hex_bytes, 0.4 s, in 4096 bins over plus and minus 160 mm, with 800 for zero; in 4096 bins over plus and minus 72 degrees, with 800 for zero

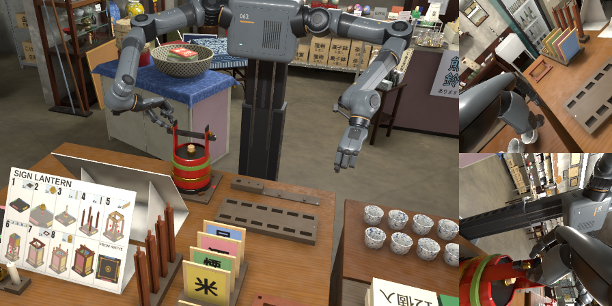R -206 663 1315, 65 75 -12, 49 -29 83, 8, tips 16 29 124, 25 64 125, 6 44 75, -13 41 66. L 384 664 1039, 0 100 0, 45 0 89, 7, tips 16 -30 123, 25 -63 125, 6 -44 75, -13 -40 66. Base. Camera 938, 2 51 86, 100 -4 0

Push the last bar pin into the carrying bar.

8007ED87F800800800EB3800800800800800800800800800800800800800800800800800800EC8800800800800800800800800800800800800800800800
